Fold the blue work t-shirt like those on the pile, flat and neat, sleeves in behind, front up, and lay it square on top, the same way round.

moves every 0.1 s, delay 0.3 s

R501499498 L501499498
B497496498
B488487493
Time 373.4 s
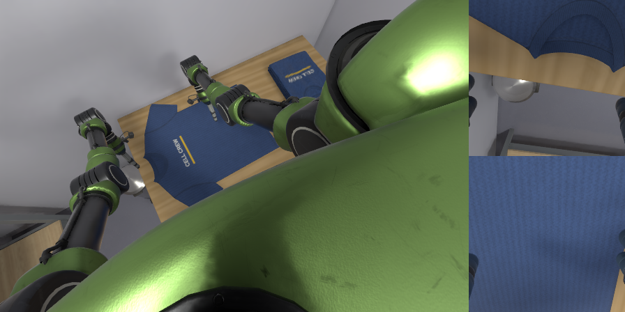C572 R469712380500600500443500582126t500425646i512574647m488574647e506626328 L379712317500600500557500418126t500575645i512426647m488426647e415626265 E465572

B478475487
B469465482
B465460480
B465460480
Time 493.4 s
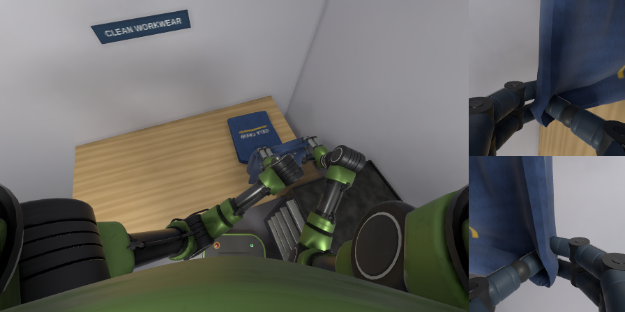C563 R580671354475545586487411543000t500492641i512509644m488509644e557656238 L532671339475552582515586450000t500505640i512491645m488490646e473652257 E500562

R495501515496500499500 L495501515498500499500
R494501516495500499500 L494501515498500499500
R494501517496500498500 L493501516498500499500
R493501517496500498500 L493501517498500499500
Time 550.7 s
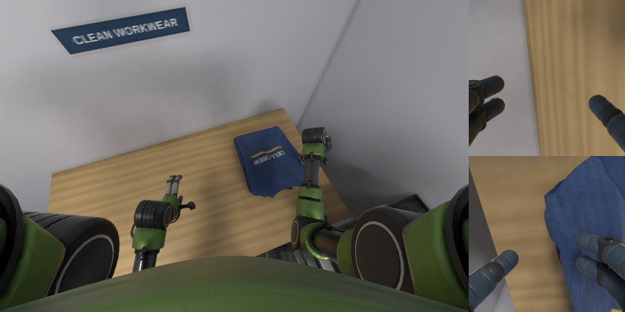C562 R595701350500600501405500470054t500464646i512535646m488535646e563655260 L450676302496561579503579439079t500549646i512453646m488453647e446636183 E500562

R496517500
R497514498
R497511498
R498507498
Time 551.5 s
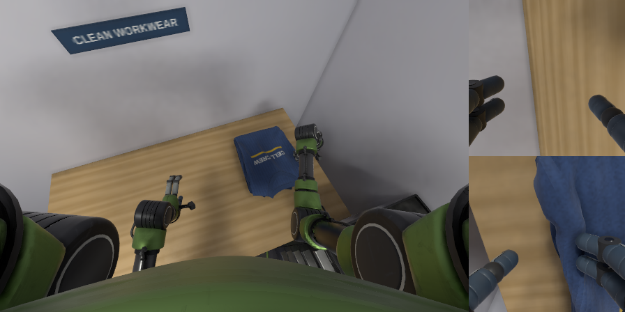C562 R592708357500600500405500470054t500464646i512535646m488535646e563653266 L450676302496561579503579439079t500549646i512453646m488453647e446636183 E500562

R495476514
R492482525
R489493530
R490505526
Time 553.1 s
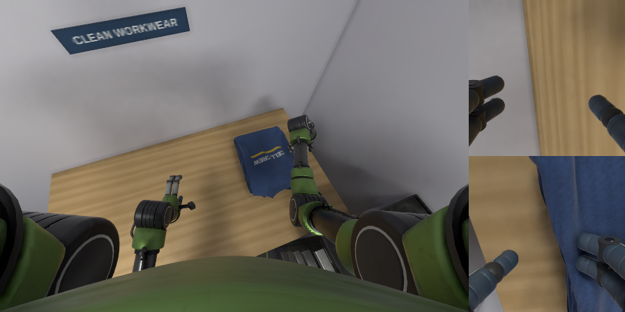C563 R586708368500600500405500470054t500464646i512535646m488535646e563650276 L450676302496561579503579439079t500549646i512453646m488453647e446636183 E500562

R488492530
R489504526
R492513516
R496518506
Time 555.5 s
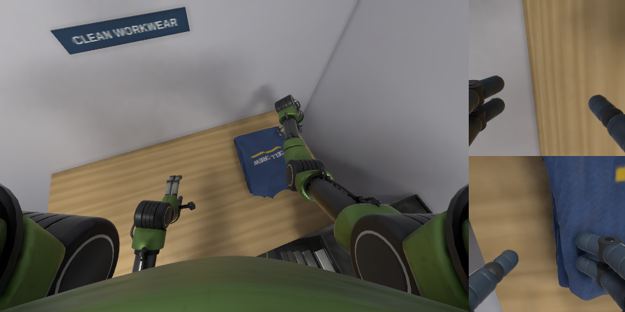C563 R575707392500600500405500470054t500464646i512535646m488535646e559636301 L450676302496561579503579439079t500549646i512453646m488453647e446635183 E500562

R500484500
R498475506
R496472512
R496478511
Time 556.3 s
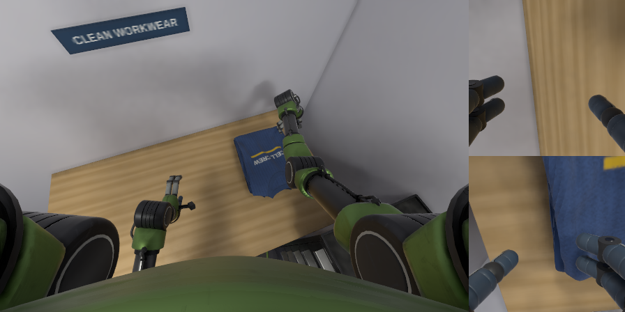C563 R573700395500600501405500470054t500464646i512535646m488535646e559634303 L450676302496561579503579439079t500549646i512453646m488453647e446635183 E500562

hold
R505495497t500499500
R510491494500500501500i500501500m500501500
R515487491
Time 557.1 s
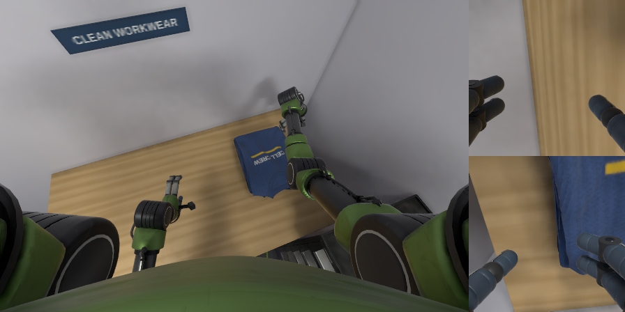C563 R577697393499600500405499470055t500463646i512536646m488535646e560635302 L450676302496561579503579439079t500549646i512453646m488453647e446635183 E500562

R524483483500502501500t500499500i500502500m500502500
R525485480499502502500t500499500
R526487479499502502500t500498500i500502500
R527489478499502502500
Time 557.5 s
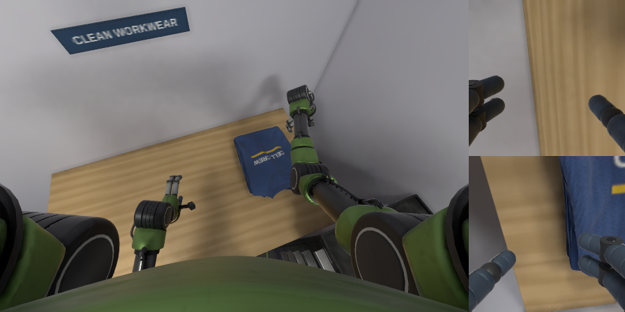C563 R584691389498600500404498471058t500462646i512537646m488537646e563638298 L450676302496561579503579439079t500549646i512453646m488453647e446635183 E500562

R528490477499503502500t500498500i500502500m500502500
R528491476500503502500
R529491475499503502500
R529492474500503502500t500499500i500501500
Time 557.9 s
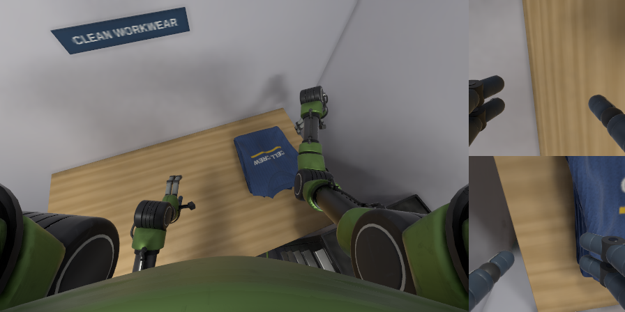C563 R593687382496600499404495474061t500460646i512539646m488538646e566641294 L450676302496561579503579439079t500549646i512453646m488453647e446635183 E500562

R528492473499503502500t500498500i500502500m500502500
R528493473499503502500
R528493473499503502500
R527494473500504502500
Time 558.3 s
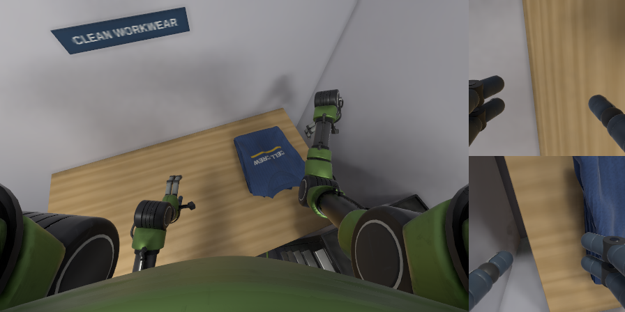C563 R603684374493600499403493477064t500459646i512540646m488540646e570644289 L450676302496561579503579439079t500549646i512453646m488453647e446635183 E500562

R526494473500504502500t500499500i500501500m500501500
R524495473499504501500
R523496474499503501500t500499500i500501500m500501500
R521497476499503501500
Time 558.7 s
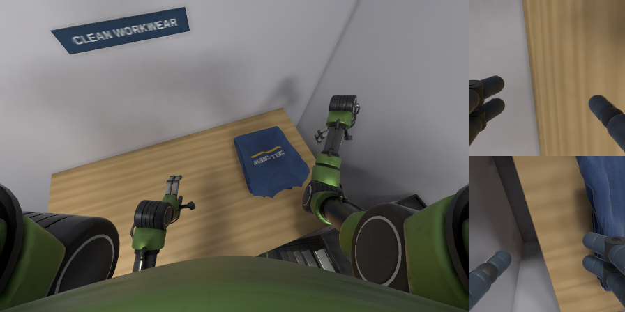C563 R612682366490600498402490481066t500458646i512541646m488541646e573646284 L450676302496561579503579439079t500549646i512453646m488453647e445636183 E500562

R520497477500503502500
R518498478500504502500
R517498479t500499500i500501500m500501500
R514498481500503501500
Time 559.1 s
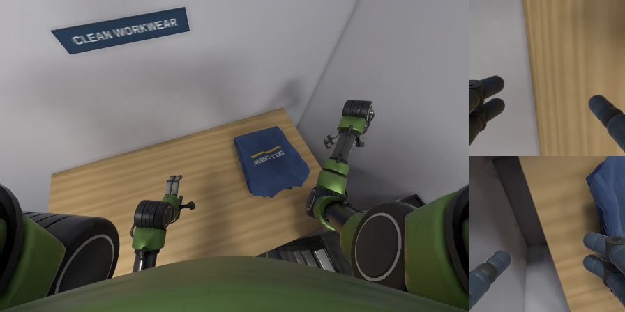C563 R620681358489599498402489485068t500457646i512542646m488542646e576647280 L450676302496561579503579439079t500549646i512453646m488453647e445636183 E500562

R512499484500502501500
R508499489
hold
hold
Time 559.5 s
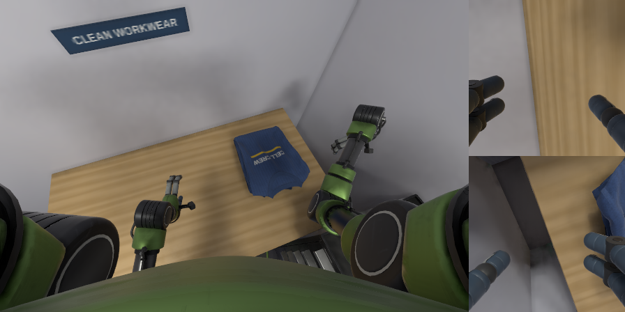C563 R626681351487599499402487488069t500456646i512542646m488542646e577648277 L450676302496561579503579439079t500549646i512453646m488453647e445636183 E500562

hold
R494499497i500501500m500501500
R489499496500499500500t500498500i500502500m500502500
R484500495499497501500
R482500495499496501500t500497500i500503500m500503500
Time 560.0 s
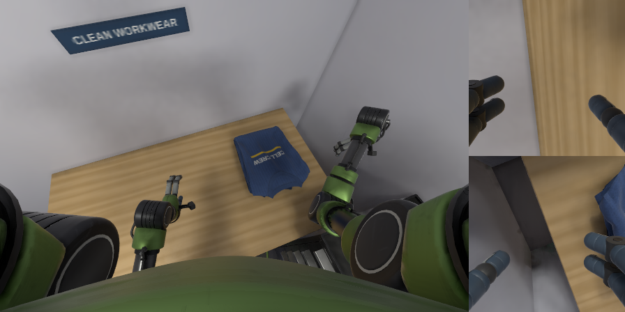C563 R628681348486599499402486490069t500456646i512542646m488542646e578649275 L450676302496561579503579439079t500549646i512453646m488453647e445636183 E500562

R479502494500496501500
R477504493500496501500t500497500i500503500m500503500
R476505493500496501500
R475506493500495501500t500497500i500503500m500503500
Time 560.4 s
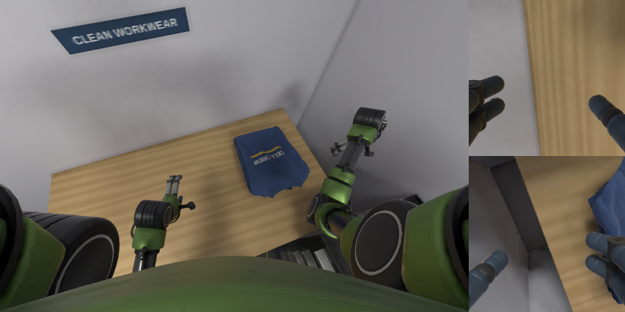C562 R624681347485599498402485487073t500454646i512544646m488544646e576650274 L450676302496561579503579439079t500549646i512453646m488453647e445636183 E500562

R474507494500495501500
R473509493500495501500t500498500i500502500m500502500
R473510494500495501500
R473512493499495501500i500501500
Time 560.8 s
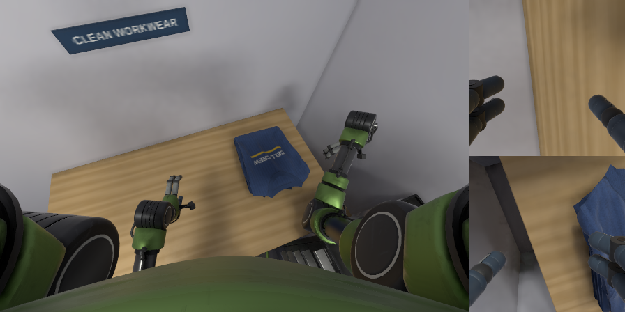C562 R616682345485599497403484482078t500451646i512547646m488547646e572652270 L450676302496561579503579439079t500549646i512453646m488453647e445636183 E500562

R473512494500495501500
R473513494500495501500
R472514495500495501500
R472516496500494500500
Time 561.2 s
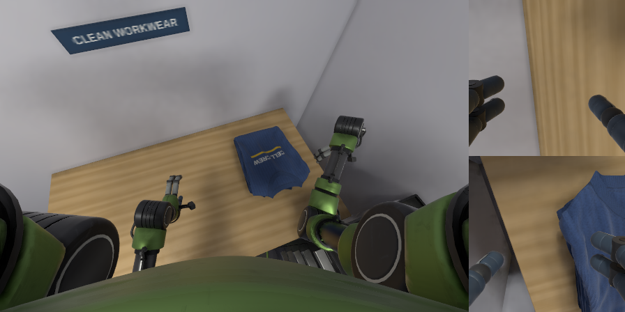C562 R607686343484599496404483476081t500450646i512548646m488548646e569653265 L450676302496561579503579439079t500549646i512453646m488453647e445636183 E500562

R473517496500495500500
R475519496500495500500
R481520497
R486522497
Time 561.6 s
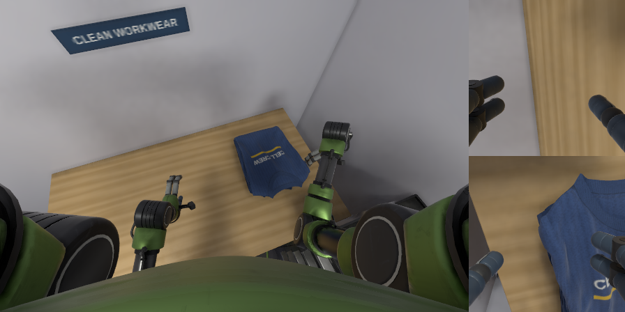C562 R599690342483598495406483471082t500450646i512549646m488548646e565655260 L450676302496561579503579439079t500549646i512453646m488453647e445636183 E500562

R492522498
R495522498
R498521499
R498520499
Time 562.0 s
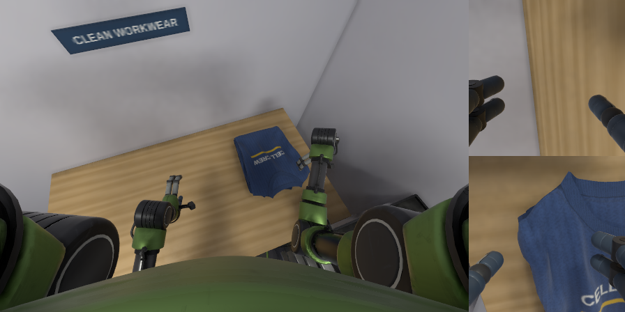C562 R590698341484599493407483467082t500450646i512549646m488548646e563655256 L450676302496561579503579439079t500549646i512453646m488453647e446636183 E500562

R499516499
R499512499
R500509499
R500507499
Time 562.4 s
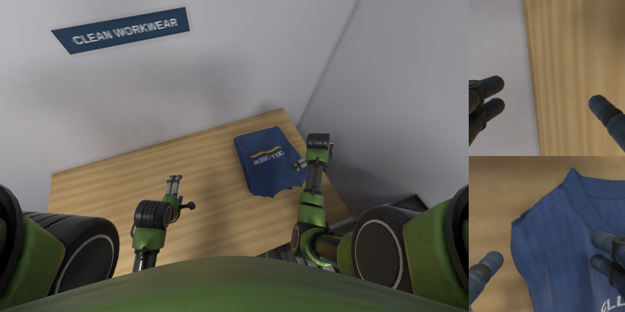C562 R589706340484598493407483467082t500450646i512549646m488548646e563656254 L450676302496561579503579439079t500549646i512453646m488453647e446636183 E500562

R500506499
R500505500
R500504500
hold
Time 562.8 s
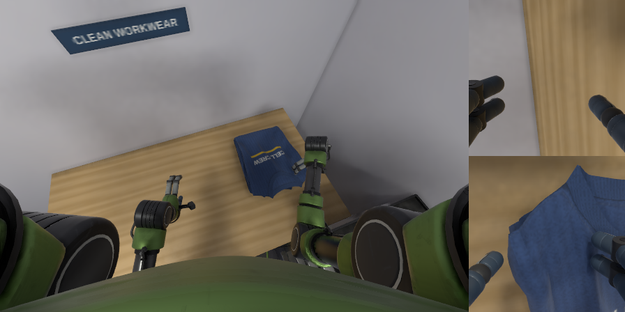C562 R589710340484598493407483467082t500450646i512549646m488548646e562656254 L450676302496561579503579439079t500549646i512453646m488453647e446636183 E500562

R500501499
hold
hold
R499500499501499499500t500502500i500498500m500497500
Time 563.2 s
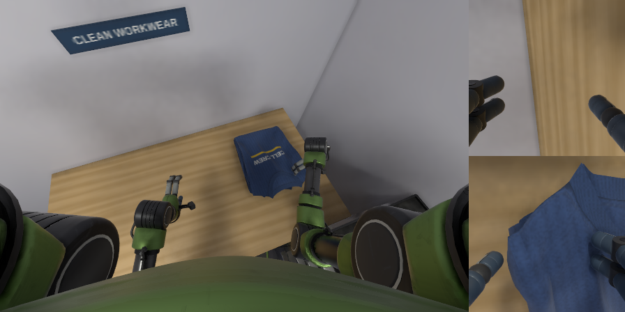C562 R589711340484598494407483467082t500450646i512549646m488548646e562656254 L450676302496561579503579439079t500549646i512453646m488453647e446636183 E500562

R498500498501498499500t500510500i500492500m500491500
R497501498t500505500i500495500m500495500
R496501498500499501500t500505500i500495500m500494500
R496500498t500507499i500494500m500494500
R496500498500500502500t500521497i500484499m500484499
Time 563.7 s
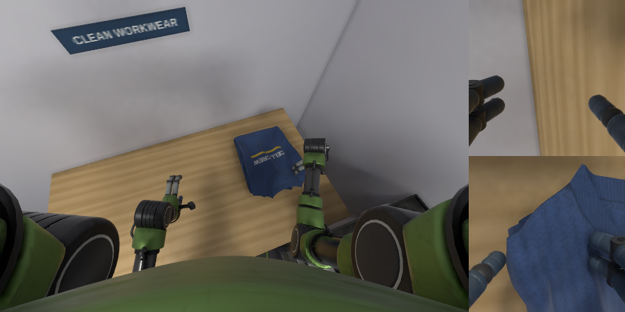C562 R589712340485599494408484465073t500455646i512545646m488544646e562656253 L450676302496561579503579439079t500549646i512453646m488453647e446636183 E500562

R496500498499500502500t500534491i500474495m500474495
R496500498499500502500t500535488i500471493m500471493
R496499498499500502500t500523492i500478495m500477495
R496499498t500509498m500487498
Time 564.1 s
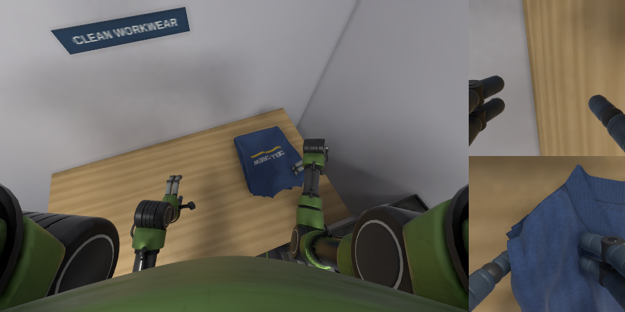C562 R587712340483598494408482465048t500468644i512534646m488534646e562656253 L450676302496561579503579439079t500549646i512453646m488453647e446636183 E500562

R496499498500500500500t500497503i500499501m500498501
R496499498501500498500t500489506i500506503m500506503
R496498497501500496500t500479507i500515504m500515504
R496498497502500496500t500483506i500511503m500512503
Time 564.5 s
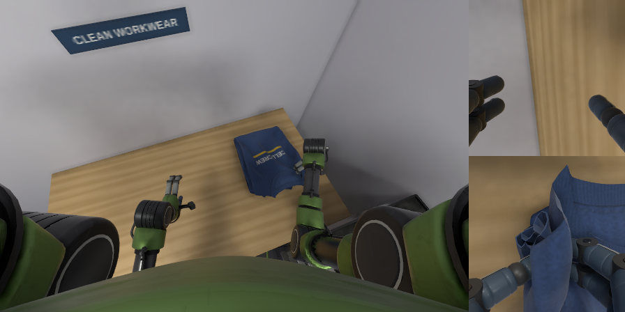C562 R586712339481598493408480465005t500492638i512514642m488514643e562656253 L450676302496561579503579439079t500549646i512453646m488453647e446636183 E500562

R496498498502500497500t500488503i500508502m500511502
R496498498501500498500t500497502i500500501m500501501
R497499498t500504500i500497500m500496500
R497500498t500513496i500490497m500489497
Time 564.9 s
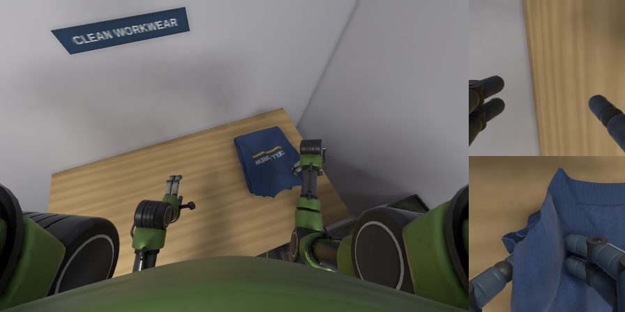C562 R585711338485599494408484465034t500474645i512525646m488525646e561656251 L450676302496561579503579439079t500549646i512453646m488453647e446636183 E500562

R498500499t500521492i500485495m500483495
Rt500515495i500489497m500488497
Rt500505500i500496500m500495500
Rt500498503m500500502
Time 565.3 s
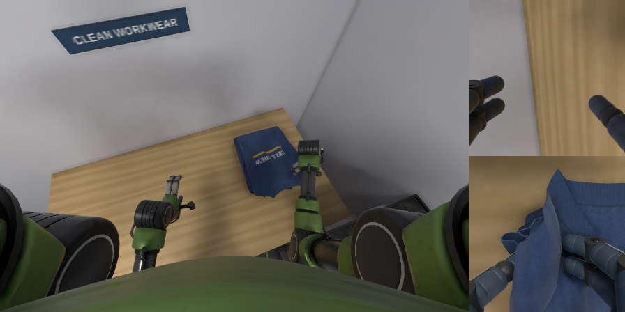C562 R584711338486599495408485465024t500480644i512520645m488520645e561656250 L450676302496561579503579439079t500549646i512453646m488453647e446636183 E500562

Rt500497502i500501501m500501501
Rt500498502i500501502
Rt500498501
Rt500498501i500501501m500501501
hold
Rt500498501m500501501
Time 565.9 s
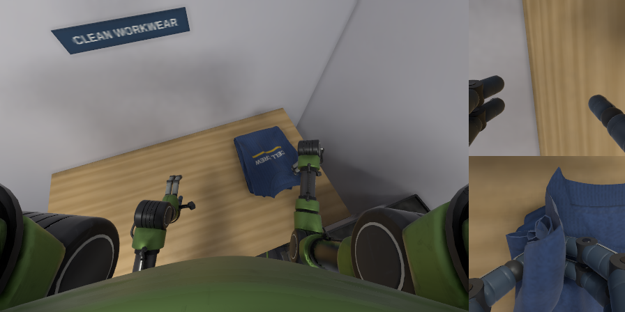C562 R584711338486599495408485465012t500486643i512515645m488514645e561656250 L450676302496561579503579439079t500549646i512453646m488453647e446636183 E500562

hold
R499499499t500507498i500495498m500495498
R497499498t500517492i500487495m500487495
R496498498t500526486i500479491m500479491
R495498497t500521489i500483493m500482493
R495498497t500517492i500487495m500485494
R495499497t500515493i500488496m500486495
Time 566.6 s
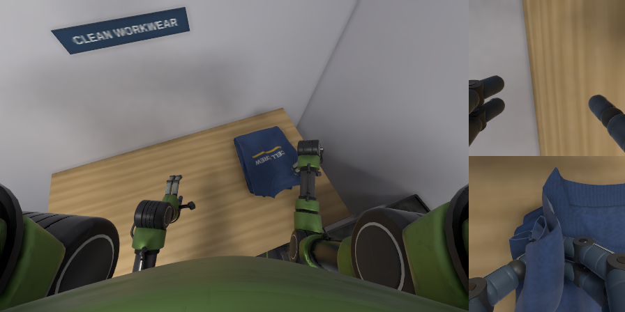C562 R583711338486599495408485465004t500490642i512511644m488512645e561656250 L450676302496561579503579439079t500549646i512453646m488453647e446636183 E500562

R495499498t500514494i500490496m500487495
R495500498t500512495i500491497m500489496
R495500498t500511495i500492497m500490496
R495500498t500510496i500493498m500492497
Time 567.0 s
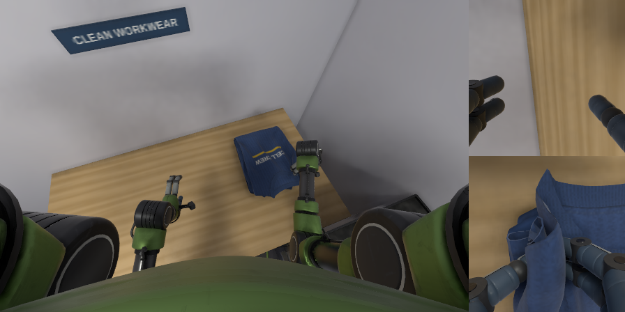C562 R581710337486599495408485465004t500490642i512510644m488511645e561656249 L450676302496561579503579439079t500549646i512453646m488453647e446636183 E500562

Rt500508497i500494498
Rt500507498i500495499m500494498
Rt500506498i500495498
Ri500496499m500495499
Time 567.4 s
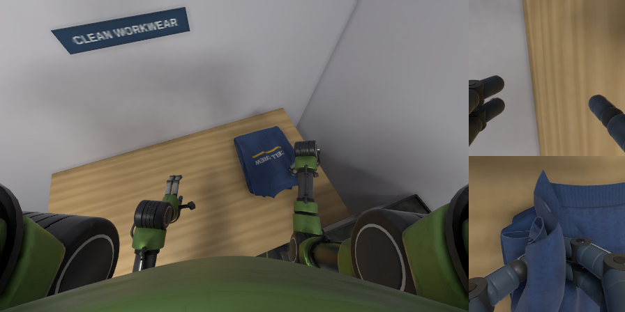C562 R580710337486599495408485465004t500489643i512510645m488511645e561656248 L450676302496561579503579439079t500549646i512453646m488453647e446636183 E500562

Rt500505499i500497499m500496499
Rt500503499i500498499m500497499
Rt500502500i500499500
hold
R501499500501500497500t500500501i500499500m500499500
R502498500502500494500t500496501i500503500m500504500
R503498500t500494501i500505501m500506501
R504499500t500493501i500506501m500507501
R504499501501501498500t500493501i500506501m500506501
